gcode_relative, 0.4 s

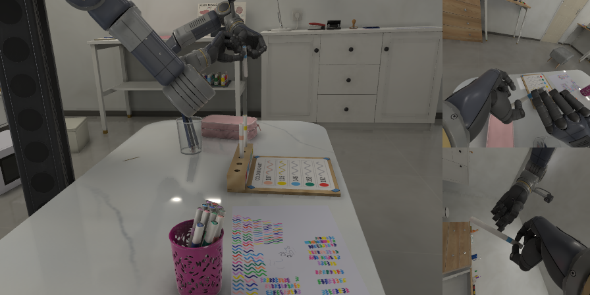R 508 68 305, 96 -28 -6, 25 74 62, 1, tips 17 35 106, 19 56 108, 6 45 63, -10 43 56, -22 42 51. L 523 112 284, -38 -67 -63, -91 41 12, 14, tips 17 -27 106, 17 -67 108, 7 -44 74, -10 -40 66, -21 -39 60. Base. Camera 157 -1106 404, 20 92 -33, 97 -22 -3

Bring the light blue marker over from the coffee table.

T1 G91 G1 X4.0 Y-2.2 Z0.1 A0.7 B-1.3 C-1.2 S0.6
T2 G91 G1 X0.0 Y0.0 Z0.0 A0.0 B0.0 C0.0 S14.2
